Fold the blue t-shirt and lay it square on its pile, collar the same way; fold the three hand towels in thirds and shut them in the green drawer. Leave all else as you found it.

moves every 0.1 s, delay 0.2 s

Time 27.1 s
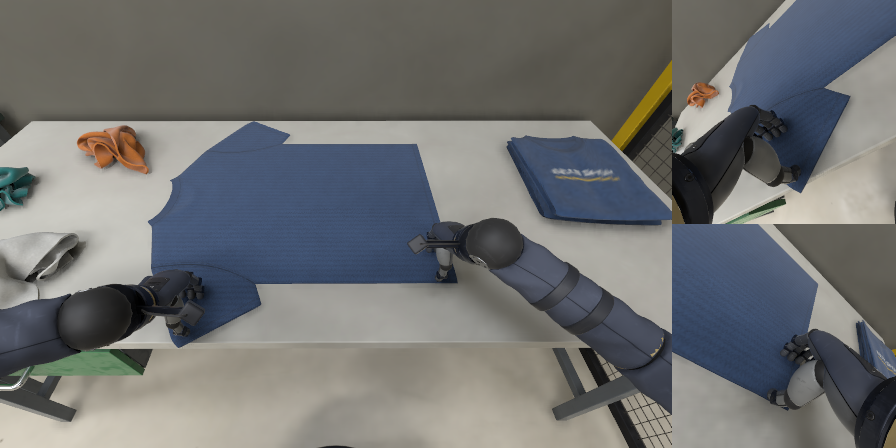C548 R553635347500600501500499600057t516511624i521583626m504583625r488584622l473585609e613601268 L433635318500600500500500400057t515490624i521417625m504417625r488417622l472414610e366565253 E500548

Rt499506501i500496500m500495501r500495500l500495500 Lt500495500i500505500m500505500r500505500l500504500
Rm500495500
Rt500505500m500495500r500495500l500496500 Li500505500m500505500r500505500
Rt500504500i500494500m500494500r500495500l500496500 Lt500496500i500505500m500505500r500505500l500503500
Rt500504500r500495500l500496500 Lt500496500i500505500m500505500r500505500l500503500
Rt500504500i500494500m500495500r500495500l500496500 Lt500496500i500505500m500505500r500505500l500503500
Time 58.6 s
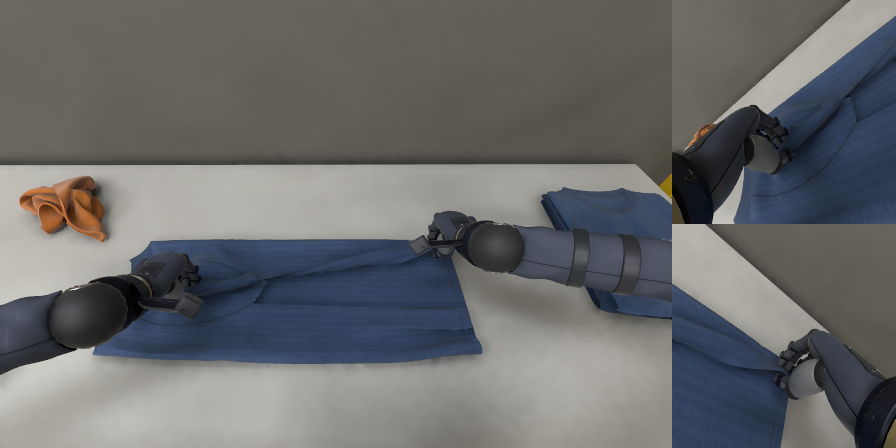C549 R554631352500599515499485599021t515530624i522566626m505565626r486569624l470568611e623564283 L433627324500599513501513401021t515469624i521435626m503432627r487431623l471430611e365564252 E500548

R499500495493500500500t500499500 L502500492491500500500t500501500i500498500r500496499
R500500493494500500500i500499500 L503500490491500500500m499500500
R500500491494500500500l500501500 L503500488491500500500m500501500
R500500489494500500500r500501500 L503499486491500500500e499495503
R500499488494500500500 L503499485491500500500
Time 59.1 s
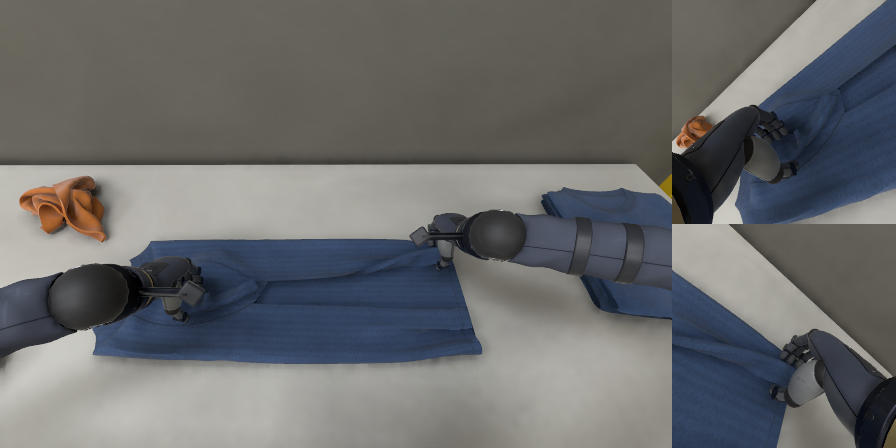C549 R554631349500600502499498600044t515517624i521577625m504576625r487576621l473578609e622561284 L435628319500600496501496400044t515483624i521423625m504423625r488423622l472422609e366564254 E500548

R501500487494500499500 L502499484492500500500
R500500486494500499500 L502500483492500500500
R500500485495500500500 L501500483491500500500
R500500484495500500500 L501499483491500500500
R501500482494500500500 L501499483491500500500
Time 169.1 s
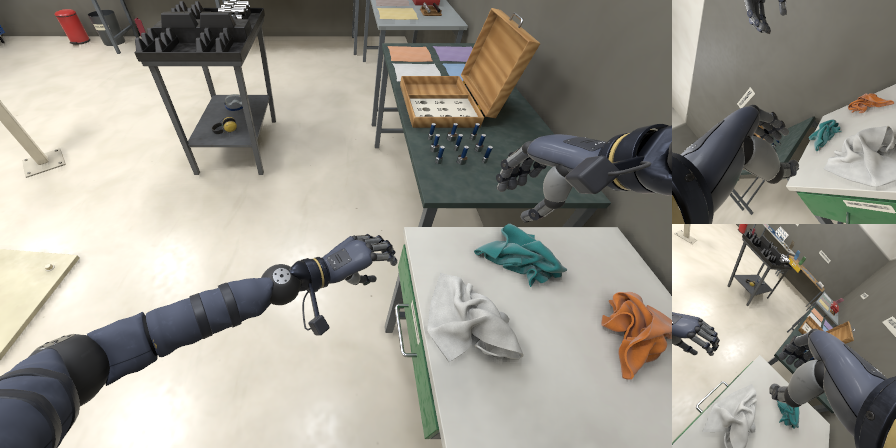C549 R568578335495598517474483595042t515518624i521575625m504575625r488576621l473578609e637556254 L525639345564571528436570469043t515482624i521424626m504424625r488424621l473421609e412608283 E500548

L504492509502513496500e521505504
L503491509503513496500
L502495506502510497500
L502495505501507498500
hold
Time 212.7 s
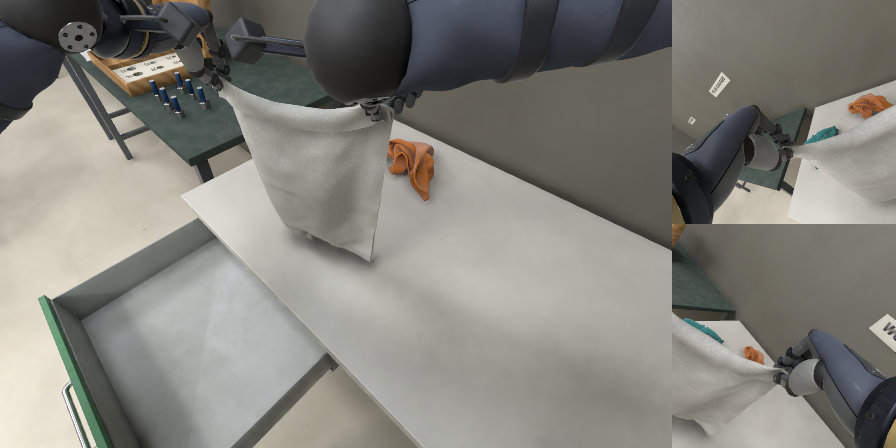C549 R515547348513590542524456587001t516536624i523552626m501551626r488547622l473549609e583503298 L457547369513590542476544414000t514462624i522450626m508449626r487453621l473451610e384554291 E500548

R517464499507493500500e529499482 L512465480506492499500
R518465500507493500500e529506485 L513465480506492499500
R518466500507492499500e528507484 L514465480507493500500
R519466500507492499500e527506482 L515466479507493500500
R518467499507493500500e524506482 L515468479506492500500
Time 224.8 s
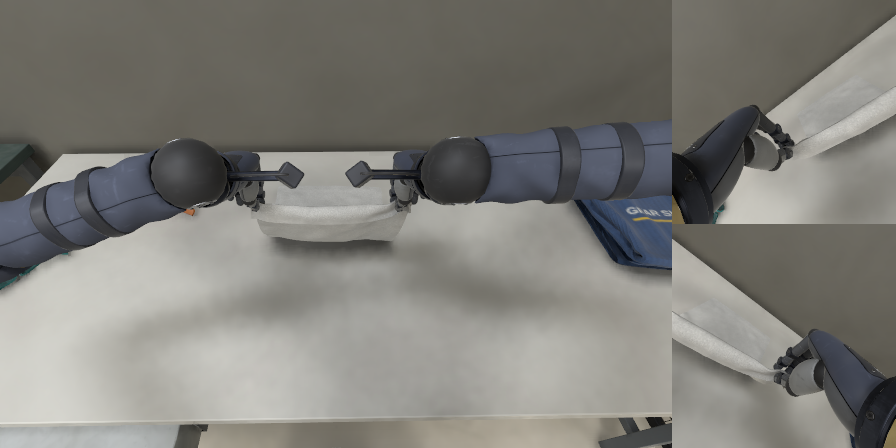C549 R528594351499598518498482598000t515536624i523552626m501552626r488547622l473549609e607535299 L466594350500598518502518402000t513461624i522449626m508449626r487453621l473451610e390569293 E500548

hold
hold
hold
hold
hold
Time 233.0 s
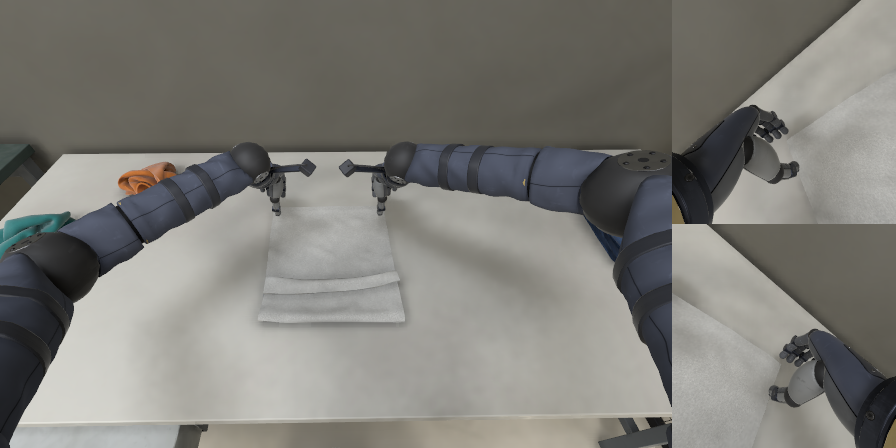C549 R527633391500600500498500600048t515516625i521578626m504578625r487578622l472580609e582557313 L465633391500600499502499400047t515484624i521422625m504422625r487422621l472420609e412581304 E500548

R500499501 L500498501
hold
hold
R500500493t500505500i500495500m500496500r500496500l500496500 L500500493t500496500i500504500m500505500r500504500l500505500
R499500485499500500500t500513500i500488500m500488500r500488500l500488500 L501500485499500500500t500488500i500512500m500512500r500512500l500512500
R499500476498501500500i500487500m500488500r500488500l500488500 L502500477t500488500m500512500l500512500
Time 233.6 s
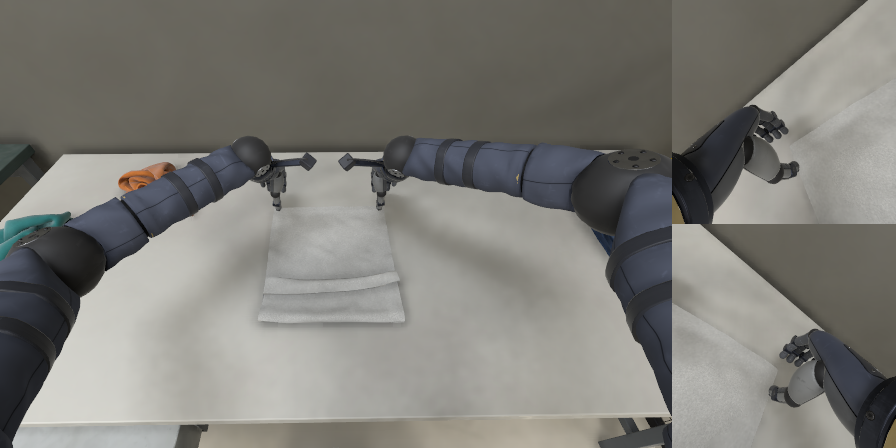C549 R527632394500600500498500600048t515516625i521578626m504578625r487578622l472580609e580557314 L465632393500600500502500400047t515484624i521422625m504422625r487422621l472420609e415579306 E500548

R499499471498501500500t500512500i500488500m500488500r500487500l500488500 L503500471498500500500t500489500i500511500m500513500r500512500l500511500
R498500469498500500500t500505500m500495500r500494500l500495500e513493496 L503500469497500500500t500496500i500505500m500506500r500505500l500505500
R498500470497500500500t500504500m500495500r500496500l500496500 L503500470497500500500t500497500i500504500m500504500r500505500l500504500
R499500471497500500500t500503499i500497499m500498499 L503501471t500496500i500503500
R498500470497500500500t501508497i500495498m500497499 L503501470497500500500t500497499i500502500m500502499e487499493
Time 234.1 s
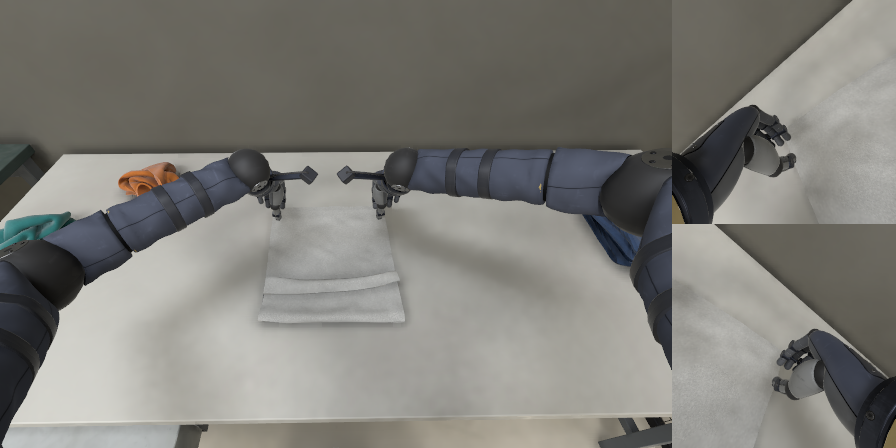C548 R526632381500600498499502600017t515530625i521562626m504563626r487563622l472565609e587554312 L467632380500600497502497400019t515471625i521436625m504438626r487436621l472435609e408581301 E500548

R499500470t500501500i501500500m500499500 L502500470497500500500t501489497i499506499m500504499
R499500470497499499500i500502501 L502499470497500500500t500497499i500501499m500501499
R499500470e507494497 L503500470t500493498i500503499m500502499
R498500471497500500500 L503500471497500500500t499504502i500498501m500498501
R498500470 L502501470
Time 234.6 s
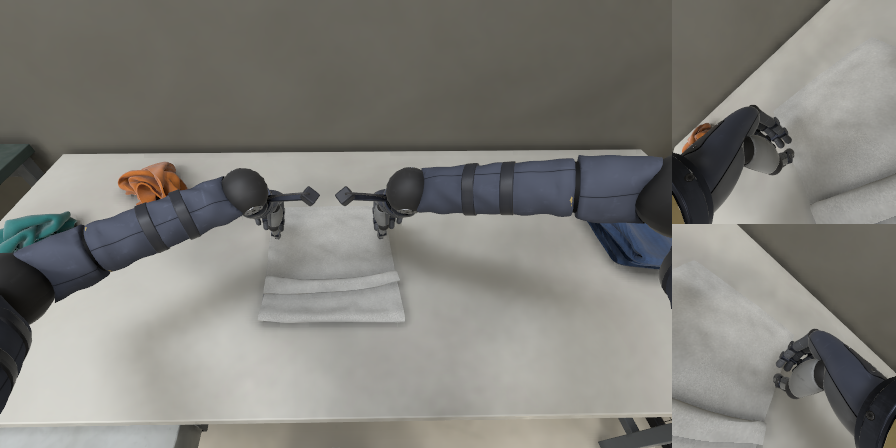C549 R525632364500600493498507600011t515534624i521560625m504561625r487562622l472564609e594553309 L468632363500600493502493400006t516463623i521442625m504441625r487439621l472437609e401582297 E500548

R499500469498500500500 L502501470498500500500i500498501
R499503466498500500500 L502503466498500500500e491501490
R498505465498500500500 L502504464498500500500e491501490
R499507464498500500500 L502506465498500500500
R499509466498500500500 L502509467
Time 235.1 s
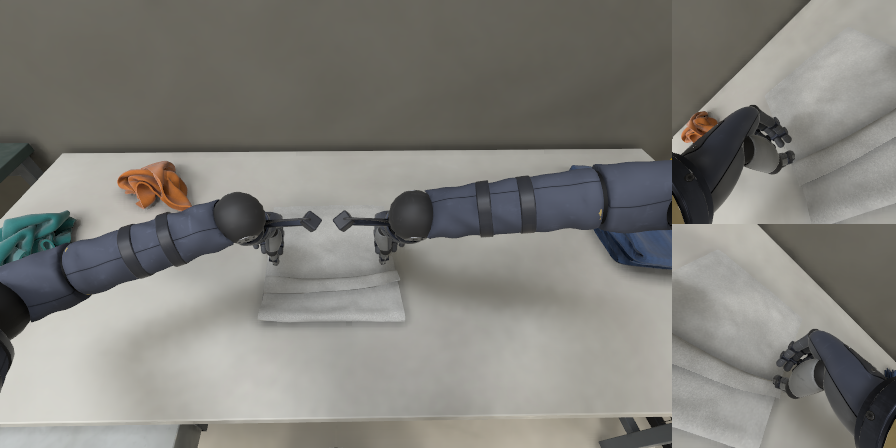C549 R525632347500599490499510599013t515533625i521561626m504561625r487562622l472564609e598552307 L469632346500599490502490401012t515467625i521440626m504439626r487439621l472437609e396584292 E500548

R499510473 L502510473498500500500
R500513479499500500500e499506500 L502513479
R500519487500500500500 L501520487500501500500
R499525495502500500500 L500525495503501500500
R499519508503500500500 L499519508504500500500
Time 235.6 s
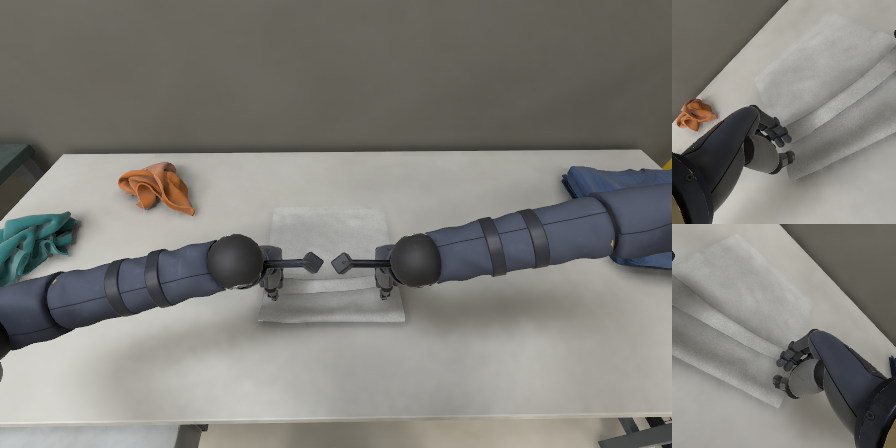C548 R524638331500599488499512599013t515533625i521561626m504561625r487562622l472564609e600556306 L470638330500599487502487401012t515467625i521439626m504439626r487439621l472437609e393588287 E500548

R500509519504500500500 L500509519504500500500
R501503526504500500500 L500503526504500500500e505498507
R500501529503500500500 L500501530503500500500e506496510
R499500531503500500500 L499500531503500500500e507497509
R499500531503500500500 L499500531503500500500e508498508
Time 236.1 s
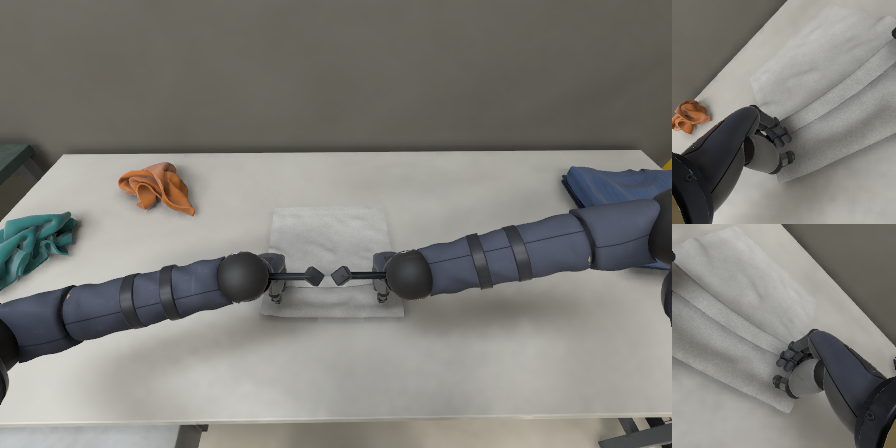C548 R524646337500600493499507600013t515533625i521560626m504560625r487562622l472563609e598561306 L470646336500600494502494400012t515467625i521440625m504440626r487439621l472437609e394590286 E500548

R500500531503500500500m499500500 L499501530503500500500e508498508
R500500530503500500500 L499500530
R500501529503500500500i500500499e490500505 L500500530502500500500m499499500
R500500529e490498505 L500499529503500500500
R500496530m501500500e490497505 L499496529
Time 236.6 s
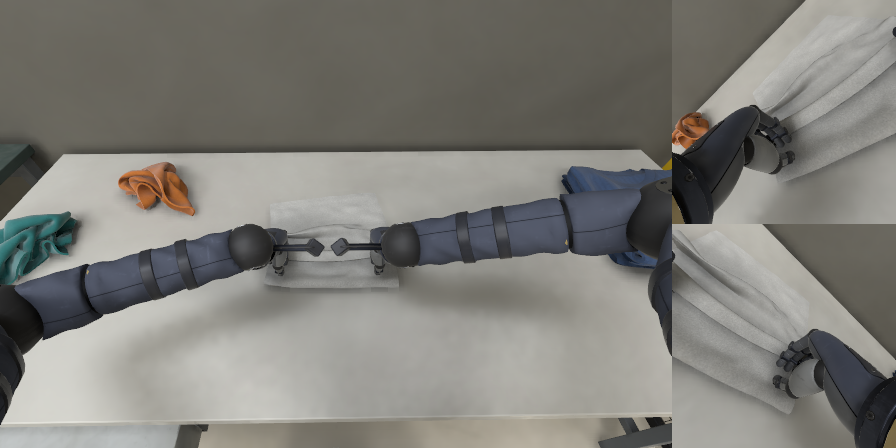C548 R524646354500600498498502600013t515533625i521560626m504560625r487562622l472563609e594561308 L470646353500600498502498400012t515467625i521440625m504440626r487439621l472437609e399589291 E500548

R501493529501500500500e492496504 L498493529
R502490528e493493504 L497490528m501500500
R503487528i500500501 L497487528
R503487528 L497487527
R502486527 L497486527
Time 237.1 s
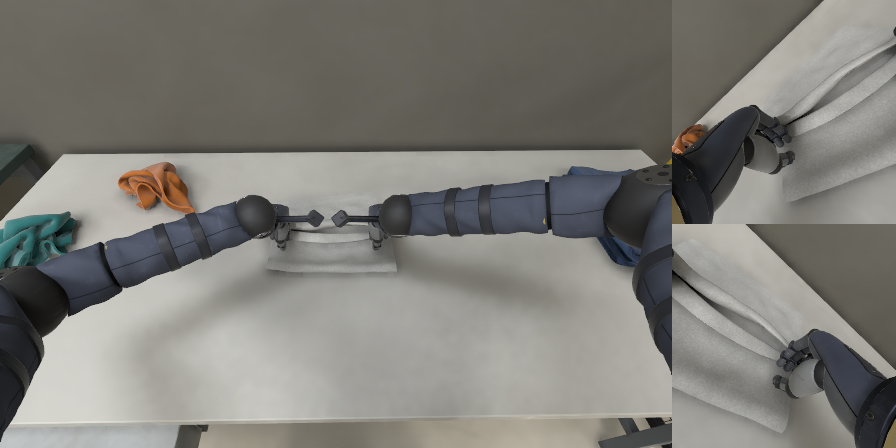C549 R524643370500600500498500600013t515533625i521560625m504560625r487562622l472563609e589558311 L469643369500600500502500400012t515467625i521440625m504439625r487439621l472437609e404586296 E500548

R502486526 L497486527
R502485525 L497486525
R502488520 L497487519e507489508
R502491514 L498491513
R501495507 L499495506
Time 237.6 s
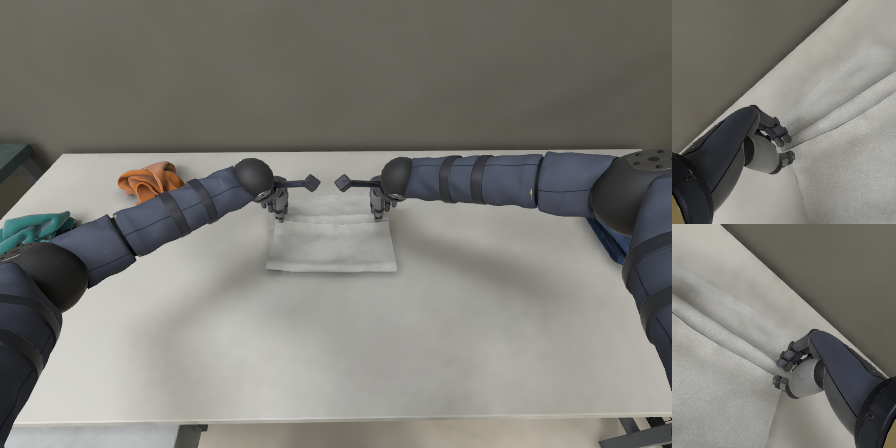C549 R525635384500600500498500600013t515533625i521560626m504560625r487562622l472563609e584556313 L467635384500600500502500400012t515467625i521440625m504439625r487439621l472437609e410582302 E500548

hold
L500499500
hold
R500500498t500497500i500504500m500504500r500503500l500503500 L500500499t500504500i500497500m500497500r500496500l500496500
R499500490t500488500i500512500m500512500r500510500l500510500 L501500491t500512500i500488500m500489500r500490500l500490500
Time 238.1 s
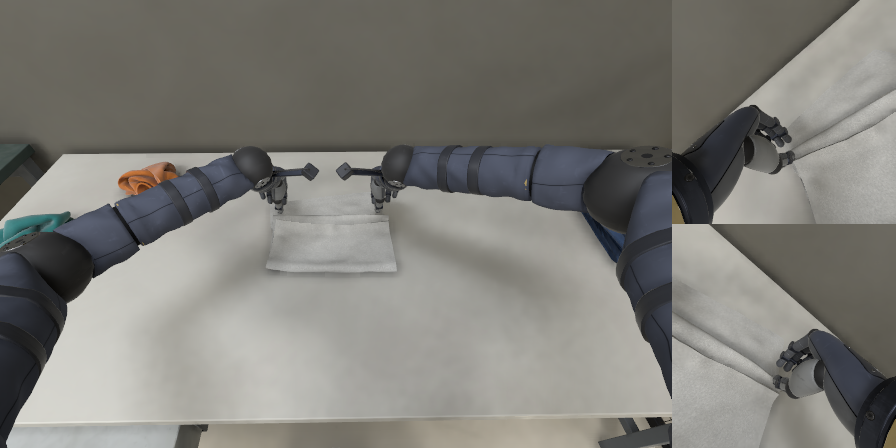C549 R526633388500600500498500600013t515533625i521560626m504560625r487562622l472563609e582555313 L467633387500600500502500400012t515467625i521440626m504439625r487439621l472437609e411580304 E500548

R499500481t500484500i500517500m500517500r500516500l500515500e508494498 L502501481t500517500i500483500m500486500r500484500l499484500
R498501472l500513500e512493496 L503501472m500487500r500487500l500487500
R498502467l501508500 L503502467i500493500l501492500
R498503468 L503503469
R498506473 L503506473
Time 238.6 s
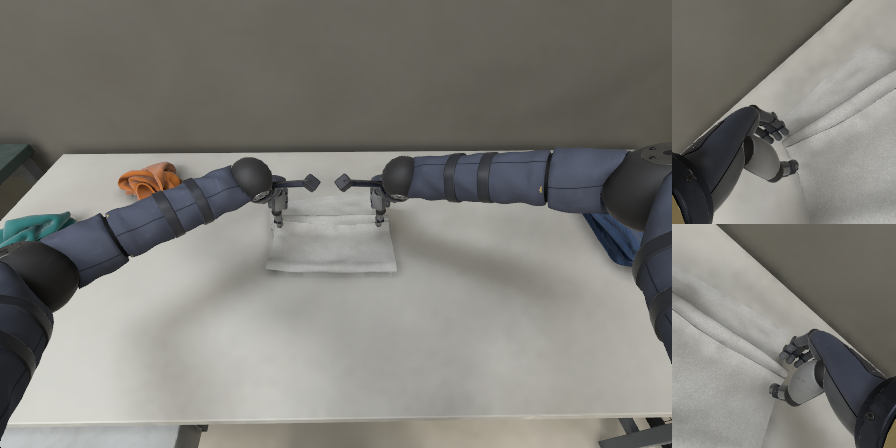C548 R525634377500600501499499600045t515517625i521577626m504577625r487577622l472580609e588553311 L468634376500600501502501400045t515483625i521423626m504423625r487423622l472420609e405582300 E500548

R498514477 L502514478
R498522481e503509498 L502522481
R499522487 L502522486
R499518492 L501517492e500505497
R500511495 L500510496
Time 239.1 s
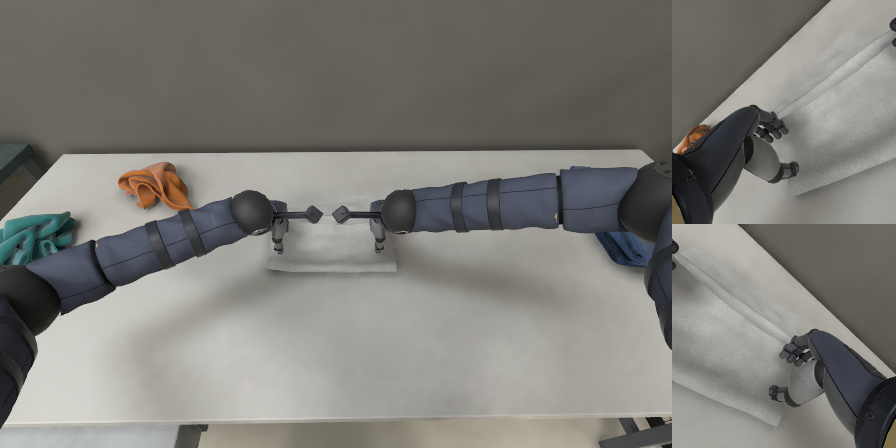C549 R524640366500600500499500600047t515516625i521578626m504578625r487578622l473581609e591556310 L469641365500600500502500400047t515484625i521422626m504422625r487422621l473419609e402585296 E500548

L500503499
hold
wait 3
L500501500
R500500500 L500502500
R500501500 L500502500
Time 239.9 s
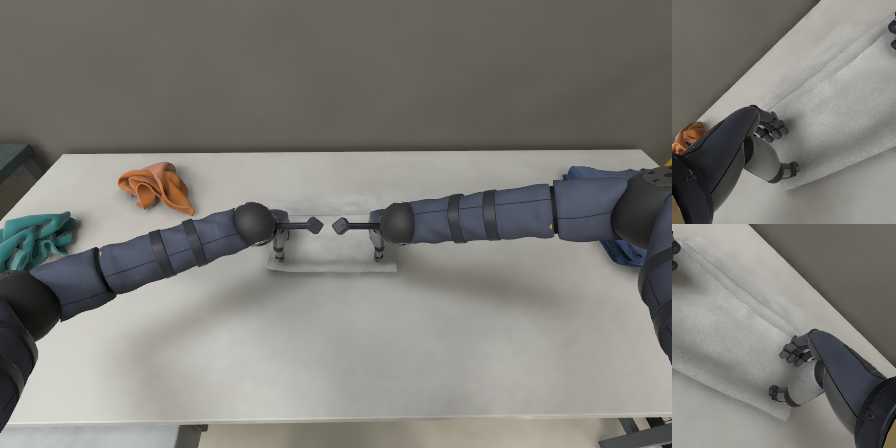C549 R524644364500600500499500600047t515516625i521578626m504578625r487578622l473581609e590559310 L469644364500600500502500400047t515484625i521422626m504422625r487422621l473419609e402587294 E500548

L500502500
L500502500
L500502499
L500502499
R500501499 L500503499
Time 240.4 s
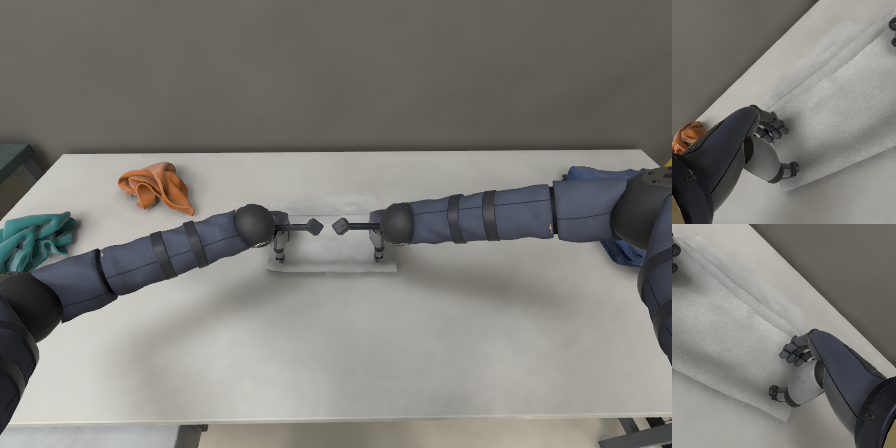C549 R524645364500600500499500600047t515516625i521578626m504578625r487578622l473581609e590559310 L469646364500600500502500400047t515484625i521422626m504422625r487422621l473419609e402588294 E500548

R500501496 L500503496
R500501491 L500502491
R500500486 L500502485
R500500482 L500502481
R501500479 L500502478
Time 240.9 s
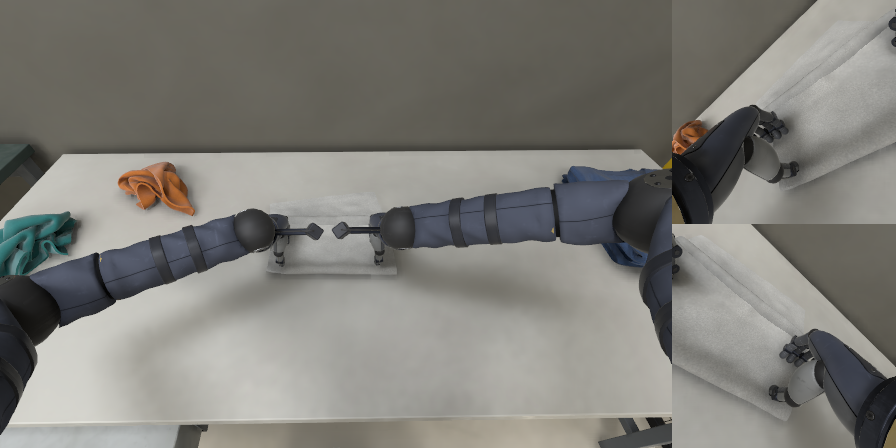C549 R524645362500600500498500600047t515516625i521578626m504578625r487578622l473581609e591560309 L469646361500600501502501400047t515484625i521422626m504422625r487422621l473419609e401588293 E500548

R500501478 L500502476t501500500m499500500
R500502477 L500502476
R501502477 L500502476t501500499i500501499
R500501477 L500502475
R500501477 L500502475t500501500
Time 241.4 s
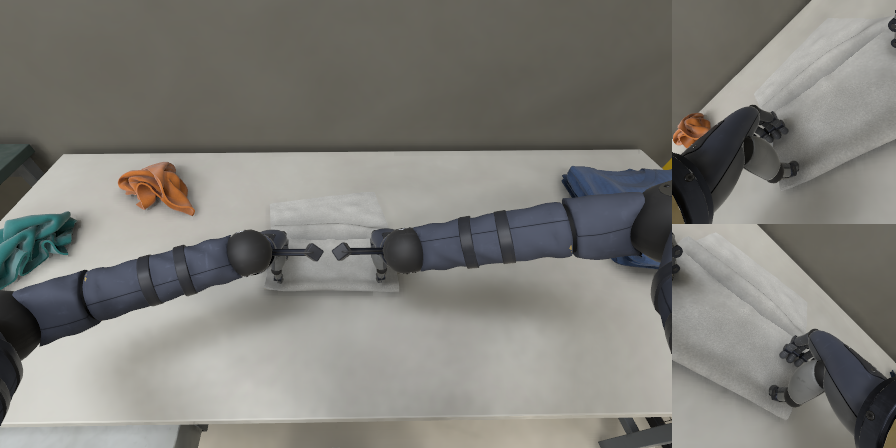C549 R524645350500600501499499600047t515516625i521578626m504578625r487578622l473581609e595561307 L470646350500600501502501400046t515483625i521422626m504422625r487422621l473419609e397590289 E500548

R500502477 L500502476t500502500i500501500
R500502477t500499500 L500502476
R501501478 L500502477m501500500
R501501480m499500500 L500503479i500501501
R500502482 L500502481
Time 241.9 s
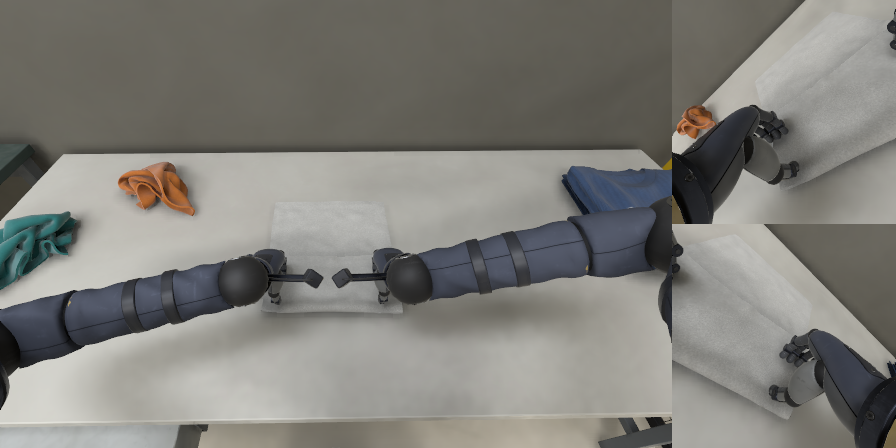C548 R524646337500600501498499600047t515517625i521578626m504578625r487578622l473581609e598564305 L470646337500600501502501400047t515484624i521422625m503422625r487422621l473419609e394592284 E500548

R500502484 L500502483t500501501
R500501488t500499499i500499499m500499500 L499503486m500501500
R500501491 L499503490
R500502495t500498500 L499503494
hold
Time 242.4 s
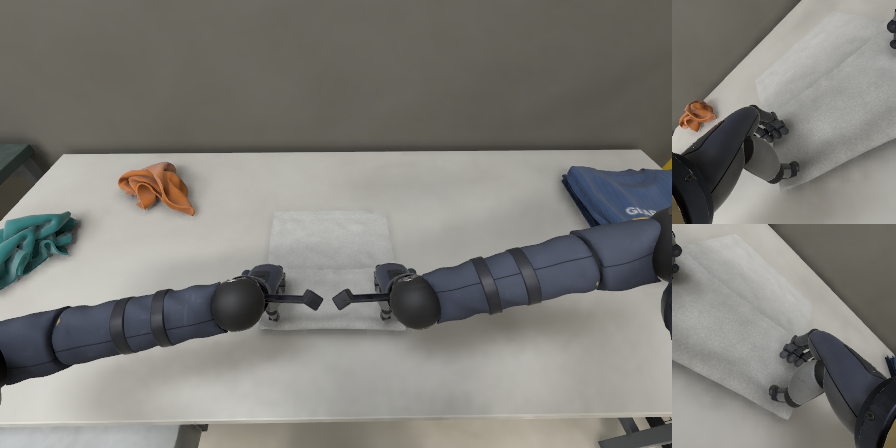C548 R525646329500600501499499600047t515516624i521578625m504578625r487578622l473581609e600566304 L470646329500600501502501400047t515484625i521422626m504422625r487422621l473419609e392594281 E500548

Li500500499
hold
R500500500t500503500i500496500m500496500r500495500l500497500 L499502499t500496500i500505500m500504500r500504500l500503500
R500492502t500505500m500495500l500496500 L498494502t500495500i500505500m500505500r500505500l500504500
R500484506499500501500 L497486505499499500500l500504500
R500480512t500506499i500498500m500499500r500496500l500494500e503484501 L497480511499499500500t501486497i500506499m500503499r500505500l500506500
R500481516t502519496i500491499m500496499r500496500l500494500e502484502 L496480516499500500500t502474493i500512497m500506498r500505500l500506500
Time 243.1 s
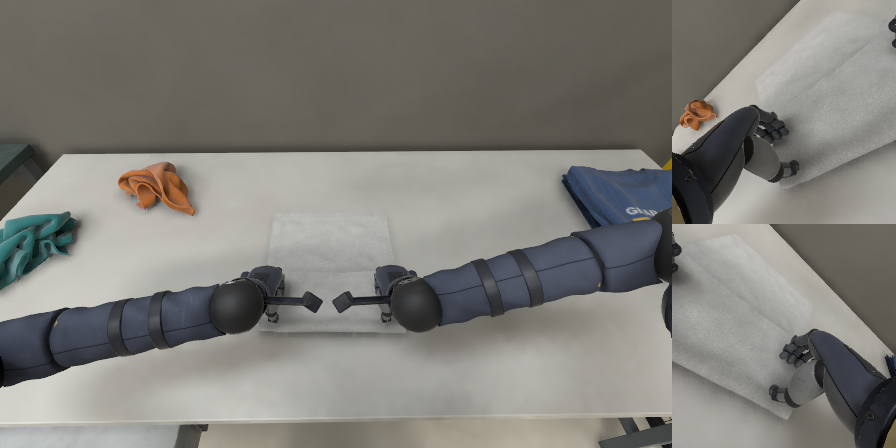C548 R525645328500600500499500600042t515518624i521575625m504574625r487574622l473578609e600566304 L470645328500600500502500400041t515482625i521426625m504425625r487425622l473422609e392593281 E500548

R500485522t500501500i500499500m500500501r500501500l500499500e501487502 L496484522t499502500i500499500m500500501r500499500l500501500
R500489527t500504500i500498500m500498500r500502500e498488503 L497489528m500499501l500498500
R501492532t499490502i500504501m500502500 L498492533i500493502r500497500
R502493536m500501500 L498495535t500506501
R502495538 L498495537500500500500
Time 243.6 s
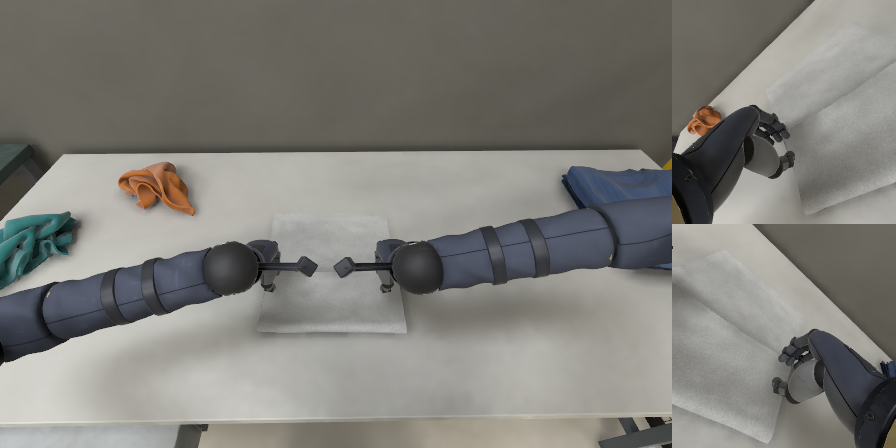C548 R525636338500600499499501600029t515527623i521570625m504572625r487572622l473574609e601559304 L468637338500600499502499400029t515473623i521430625m504428625r487428622l473426609e392589285 E500548

R502496538e492495505 L498496537e509492514
R501498537e491494506 L497498537
R501499536 L497499537
R502501537 L497501538
R502502539 L498502539
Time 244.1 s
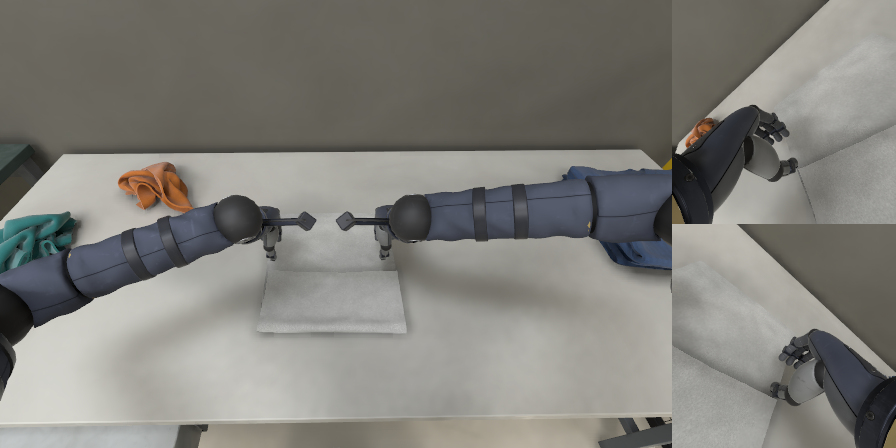C549 R526634361500600499498501600037t515521624i521572625m504573625r487573622l473575609e596556308 L466634360500600499502499400036t515479624i521427625m504428625r487427622l473425609e399585294 E500548

R502503539e484502507 L498503539
R502505538e481502508 L497505537
R502506533 L497506532
R501508526 L497508527
R500513519 L498514519
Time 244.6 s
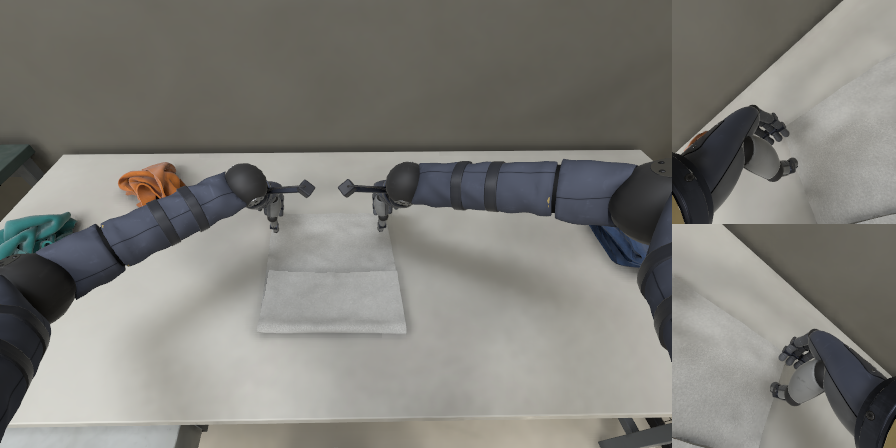C549 R526635380499600499498501600037t515521624i521572625m504573625r487573622l473575609e588557311 L465636379500600498502498400036t515479624i521427625m504428625r487427622l473425609e406584299 E500548

R500520512 L500520511
R500521506 L500522505
R500518502 L500519502
R500510500 L500510500
L500503500
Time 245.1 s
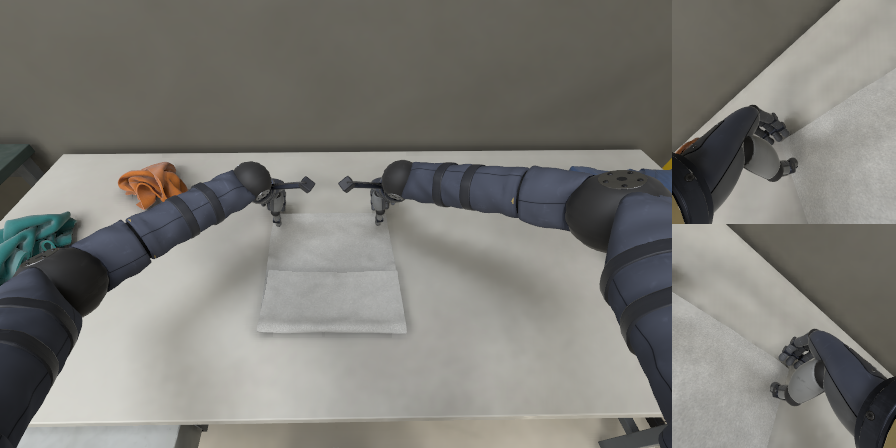C549 R527644389499600499498501600037t515521624i521572625m504573625r487573622l473575609e581564313 L464645389500600499502499400036t515479624i521427625m504428625r487427622l473425609e414586302 E500548

hold
hold
R500501500
L500502499
R500502500 L500503499
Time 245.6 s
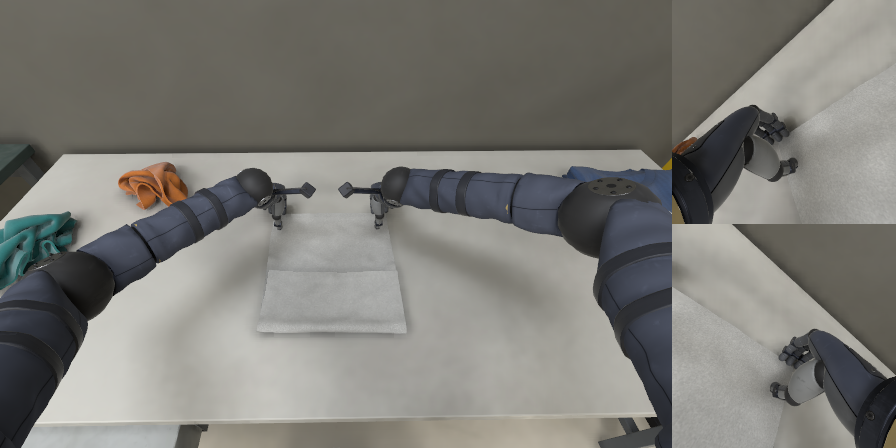C549 R527646389499600500499500600037t515521624i521572625m504573625r487573622l473575609e580565313 L464647389500600499502499400036t515479624i521428625m504428625r487427622l473425609e415587302 E500548

R500502500 L500504500
R500502500
R500502500
R500503500 L500505499
R500503500
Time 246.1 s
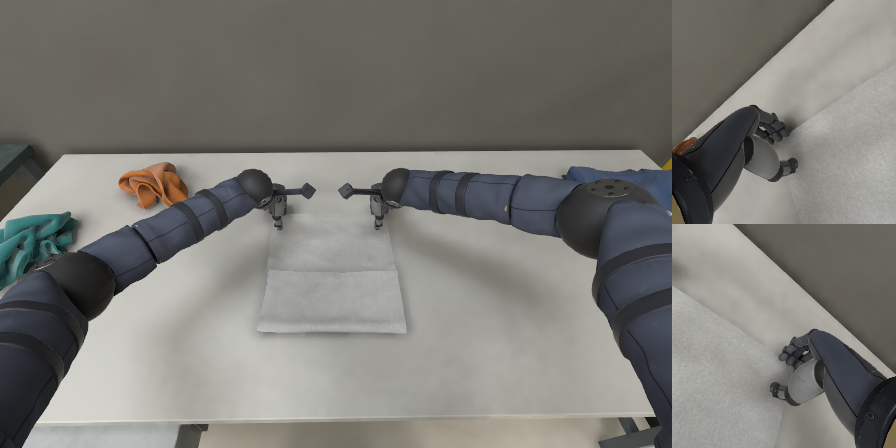C548 R527647390499600500499500600037t515521624i521573625m504573625r487573622l473575609e580566313 L464647389500600500502500400036t515479624i521428625m504428625r487427622l473425609e415588302 E500548

R500503500 Lm499499501
Lt500501500
R500504500
L499505500
hold
Ri501500500 Lm500499500
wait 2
Rt500505500i500496500m500495500r500494500l500496500 L500505499t500496500i500505500m500505500r500505500l500504500
R500504498 L500505497
R500504496i500496500m500495500r500494500l500496500 L499506496t500496500i500505500r500505500l500505500
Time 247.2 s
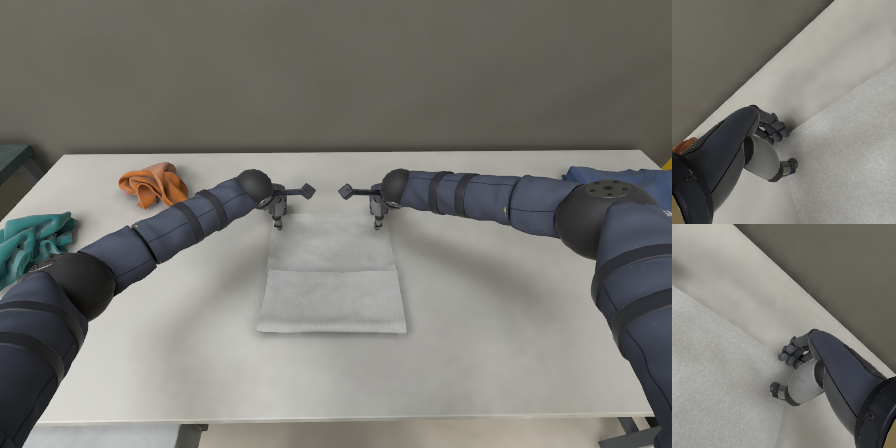C548 R527647390499600500499500600037t515521624i521572625m504573625r487573622l473575609e580566313 L464647389500600500502500400036t515479624i521428625m504428625r487427622l473425609e415588302 E500548

R501504496t501504500i500496500m500495500r500494500l500495500 L499506496t501496500i500505500m500505500r500505500l500505500
R501504497t501503500i500496500m500495500r500494500l500495500 L499505496t500496500i500505500m500505500r500505500l500505500
R500504497t500503500i500496500m500495500r500494500l500495500 L500506495i500505500r500505500l500505500
R500504496t500503500i500496500m500496500r500494500l500495500 L500506495t500497500i500505500m500505500r500505500l500505500
R500505496t500503500i500496500m500496500r500494500l500494500 L499505495t500497500i500505500m500504500r500505500l500506500
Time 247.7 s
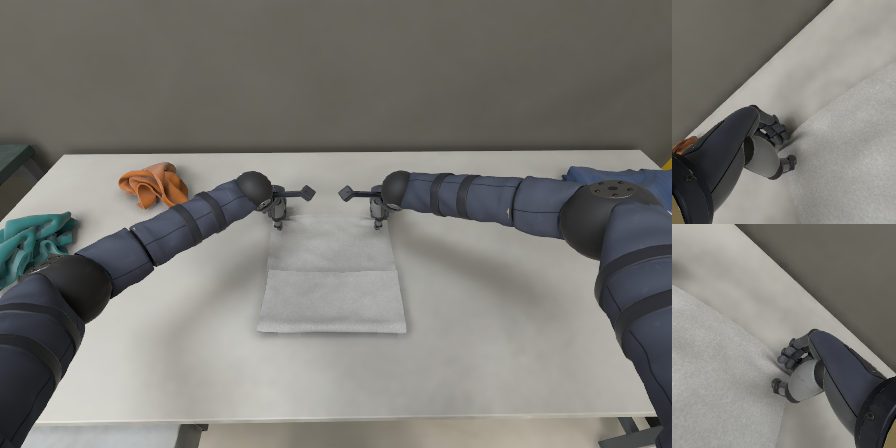C548 R527647388499600500499500600023t515527624i521566625m504565625r487563622l472568610e581566313 L464647388500600500502500400023t515473624i521434626m504435625r487435622l472433609e414588302 E500548

R501505497i500496500m500496500r500494499l500494500 Lt500498501i500506500m500504501r500505500l500506500
R501504498t500502500i500496500m500496500r500494499l500494500 Lt500498501i500506500m500505500r500505500l500506500
Rt500502501i500496500m500496500r500494500l500494500 Lt500497501i500506500m500505500r500505500l500506500
Rt500502501i500496500m500496500r500495500l500494500 L500506499t500495500i500506500m500505500r500505500l500506500
Rt500503500i500495500m500496500r500495500l500494500 Lt500494500i500506500m500505500r500505500l500506500
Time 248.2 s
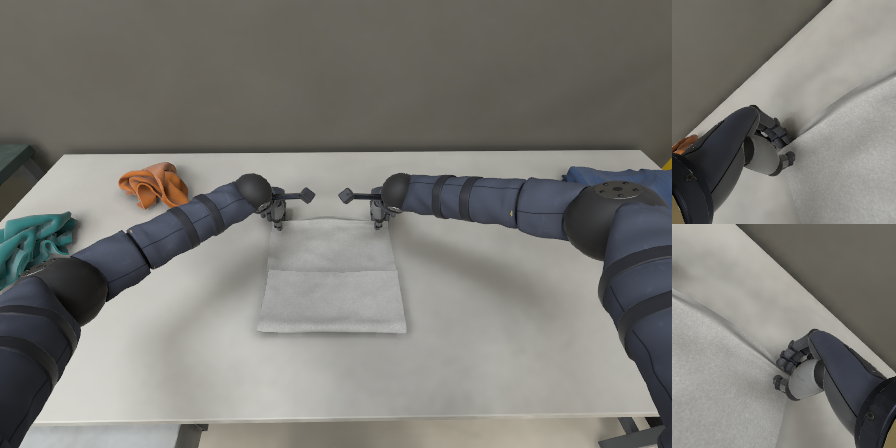C548 R527647387499600500498500600011t515533624i521560625m504558625r487553621l472558610e582566312 L464647386500600500502500400010t515468625i521443626m504443625r487443622l472442610e413588301 E500548

Rt500505500i500495500m500496500r500496500l500494500 Lt500493499i500506499m500505500r500505500l500506500
Rt500505500i500495500m500495500 Lt500492499i500507498m500506500r500505500
Rt500506500i500495500m500495500 Lt500497499i500505499m500506500r500505500
R501505500t500502500i500494500m500495500 Lt501492498i500505499m500502499
Ri500493498m500494499 Lt501486496i499508497m501503498
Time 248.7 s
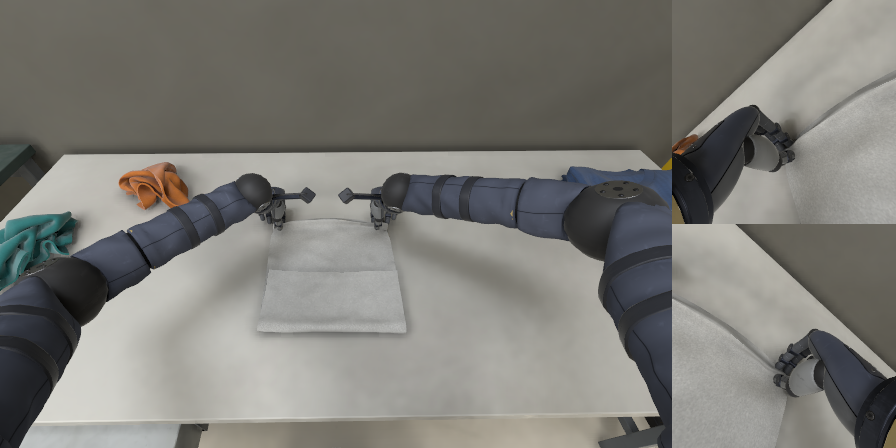C548 R526647387499600500498500600004t515535625i521555626m504554625r487548622l472550610e582566313 L465647386500600500502500400002t515466625i521448626m504448626r487450622l472450610e413588301 E500548

Rt501508498i499496499m500497499 L499506499t501483495i499508497m501503498
Rt501514496i499495498m500497498
R501504499t502522493i499492497m501495497 L499505500t502479493i499511496m500505497
R501498499t504533486i498484493m501491495 L499498498t504468486i498518492m500508495
R502490498t506543478i498477489m501488494 L499490496t506458478i498524489m501511494
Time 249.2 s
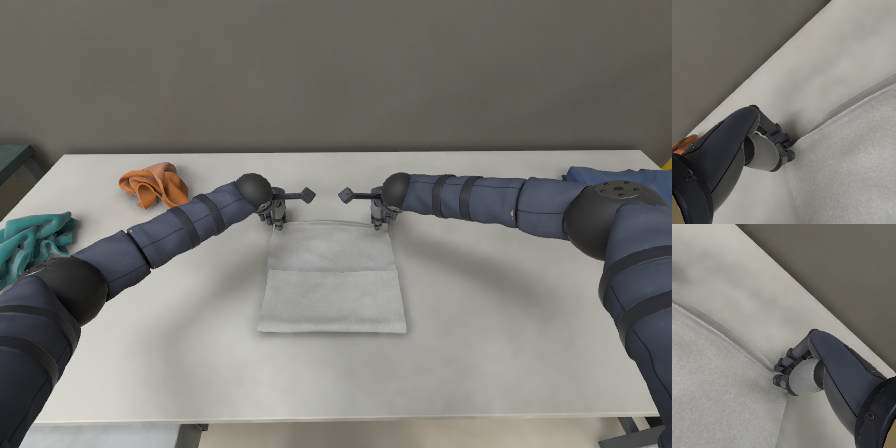C548 R526647387499600500498500600002t514534626i521551626m504551626r487547622l472549610e582566313 L465647386500600500502500400001t515465625i521449626m504449626r487454622l472451610e413588301 E500548

R501481494500500499500t506542477m501488493 L499481493t505458477
R501474490i493480490 L499474489
R502474487502500499500t508540478i496477489m504488494 L499473486501500500500i497524488
R502477485503500500500m503487494e515484496 L499476484502500500500
R502479482503500500500 L499478481503500501500
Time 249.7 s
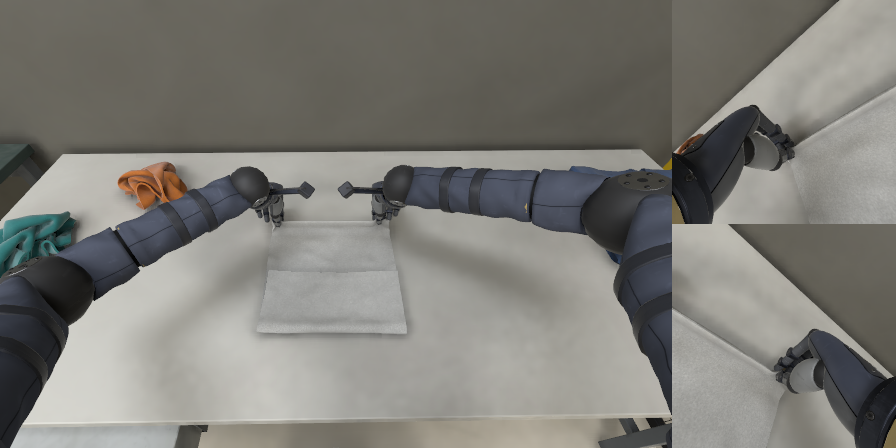C549 R527640383500600500498500600000t512540624i521551626m502551626r487547622l472549610e586562311 L465640382500600499502499400000t516463625i521449626m505451625r487454622l472451610e409586299 E500548

R502480478504500500500 L499480478504500501500t505459478m500510494
R501483474504500500500 L500483475504500500500
R501486473504500500500 L500486473505500500500e483497489
R501490472506500500500 L500489472506500500500
R501493471508500500500 L499493472507500500500
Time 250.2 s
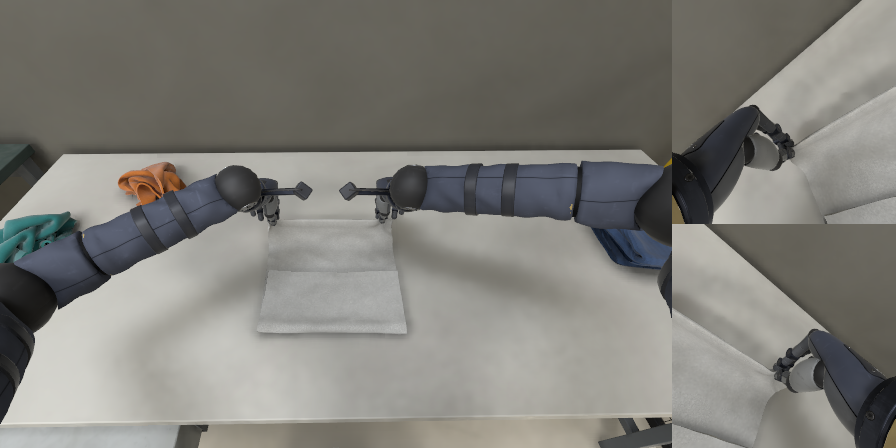C549 R527628373500600507498493600000t515540625i523551626m508552626r487547622l472549610e595555308 L465629372500600506502506400000t516463625i522448626m508450625r487454622l472451610e400585295 E500548

R501496470508500500500e513502492 L500496470508500500500
R501497469508500500500e510504493 L500497469509500501500
R501499470509500500500e507508494 L500499469509500501500
R501504470509500499500e506512495 L500502470508500500500
R501508471509500499500e503515496 L500507471508500500500
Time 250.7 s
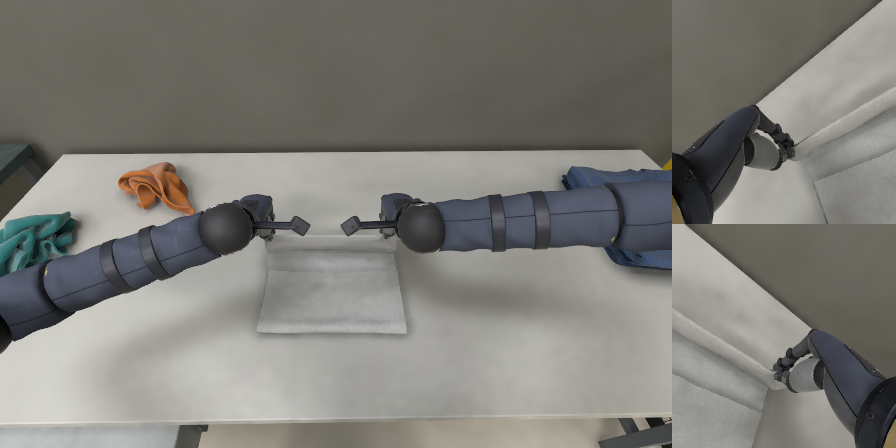C549 R527624357499598521499479598000t515540625i523551626m508552626r487547622l472549610e603556303 L465624356499598521502521402000t517462625i522448626m508450625r487454622l472451610e392586287 E500548

R500511471509500500500e502518496 L500511472509500500500m497511494
R500513472509500500500e500519497 L500513472509500500500
R501514472509500500500e498521497 L500514472509500501500
R501516474508500500500e496522497 L500516474509500501500
R501518476508500500500 L500517476509500500500m498512494
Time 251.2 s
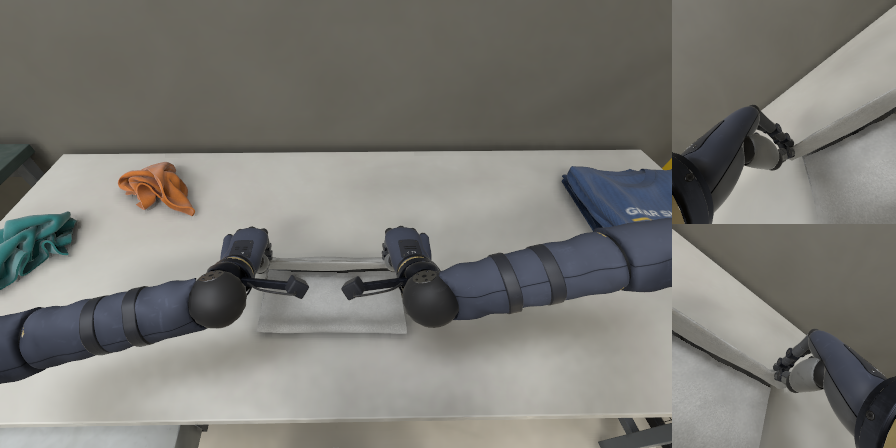C549 R528628342500592538499462592000t515540625i523551626m508552626r487547622l472549610e604565301 L465628341500593537502537407000t517462625i522447626m507449625r487454622l472451610e387592277 E500548

R500519477509499500500 L500519477508500500500
R500520478508500500500e495529492 L500520478508500500500
R500517484506500500500e497526490 L500517484506500500500t504460478i497526487
R501512490504500500500e500519491 L500512490504500500500m501511494
R501506496e500510495 L500506496
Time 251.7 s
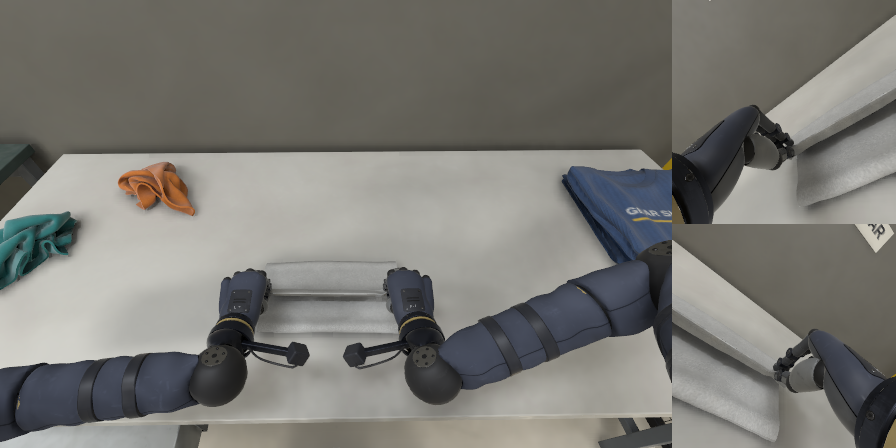C549 R528637329499585552499448585000t515540625i523551626m508552626r487547622l472549610e602579298 L465637328499585552502552415000t516461625i522447626m504451625r487454622l472451610e387599267 E500548

hold
L499500500
Lt504460478i496527487
R501500499 L500500499
R501501497501500500500 L500500498501500501500
R500501495502500500500e502508494 L500500496502500501500
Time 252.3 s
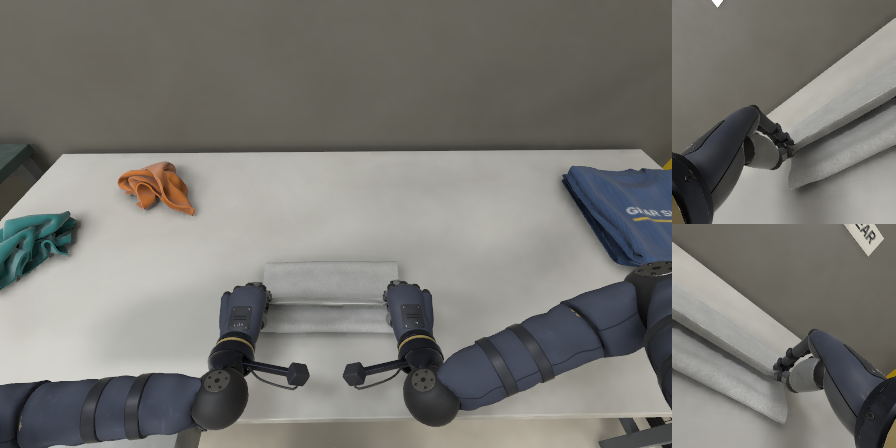C549 R528640327499583555499445583000t515540625i523551626m508552626r487547622l472549610e602584296 L465640325499584555502555416000t517461625i522447627m506451625r487454622l472451610e387601264 E500548

R499500495e503510491 L500501496502500500500
R500500496501500499500e503508493 L500501496502500500500
hold
R500501499501500500500 L500500499
R500500500
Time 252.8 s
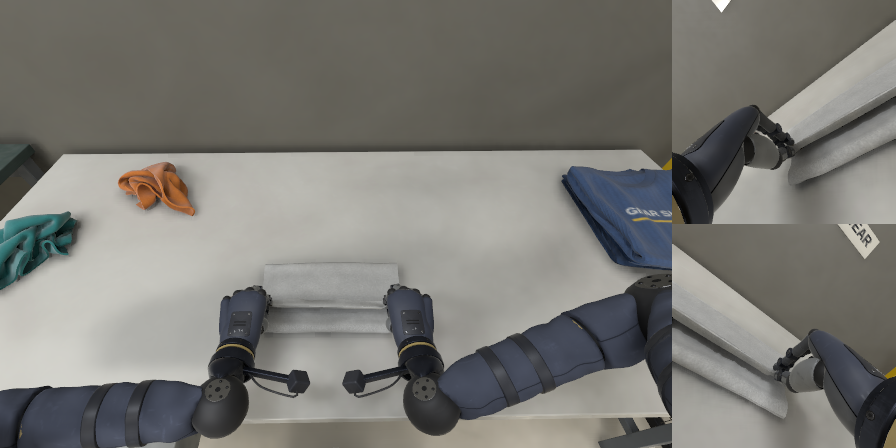C548 R528641325499582557498443582000t515540625i523551626m508552626r487547622l472549610e602587293 L465641324498582557501557418000t517461625i523447627m506450626r487454622l472451610e387602264 E500548

hold
R501499499t505539478i496478489 L500499499t503461479i496526488m499511494r500499500
R501496498499500500500t503526487i497490495m497493495r500507501l499505500 L500497497499500500500t501474487i497515493m498504496r500493501l499495500
R501494495497500500500t501501497i498506499m496508498r499518502l499514501 L500496494497501499500t499498497i498496498m497489500r499487501l499484501
R501495489494500500500t500485500i499516500m497517499r500518500l500522500 L500496488494501499500t498514500i499485499m497479501r499479500l500478500
